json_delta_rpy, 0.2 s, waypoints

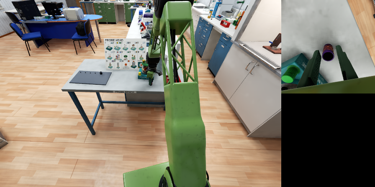R 809 -98 19, 0 0 -100, -83 56 0, 38. Base. Camera 21 176 679, 71 -16 -69, -22 -97 0

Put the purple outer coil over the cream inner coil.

{"arm": {"position": {"x": -0.1, "y": 0.0, "z": 0.0}, "grip": 0.20}, "base": {"forward": 0.0, "left": 0.1, "turn_left": 0.0}}
